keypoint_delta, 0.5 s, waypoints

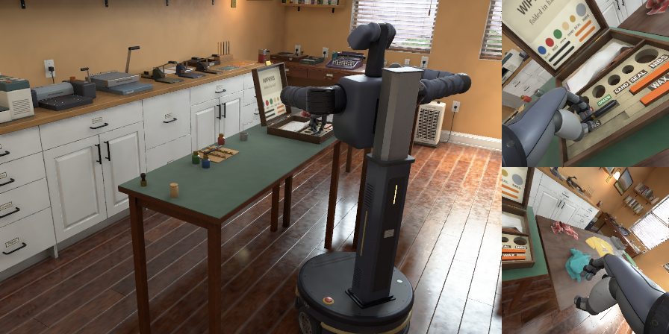R 680 527 2388, -4 98 17, -23 -18 96, 39, tips 15 20 124, 24 74 126, 7 74 125, -10 40 66, -21 39 59. L 369 683 2282, -3 100 2, 83 4 -55, 7, tips 15 -35 124, 24 -57 125, 6 -57 125, -10 -42 56, -22 -42 51. Base. Camera 1510, 1 37 93, 100 -3 0

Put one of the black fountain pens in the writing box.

R500500500499499504501501495t500501500i500500500m500500500r500500500l500500499 L500500500506500496493499505t500504500i500496500m500496501r500501501l501501501 B500500499
